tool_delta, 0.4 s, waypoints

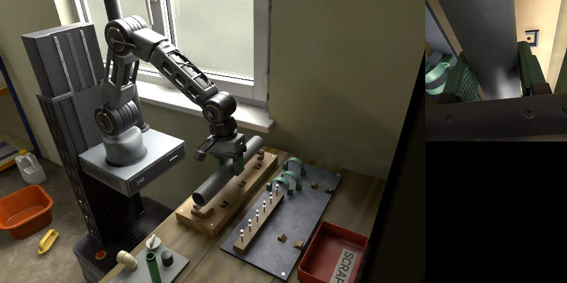R 16 543 750, 12 99 -8, -81 14 56, 45. Base. Camera 612, -4 51 86, 100 7 0

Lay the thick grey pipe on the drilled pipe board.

R501504524500500500494
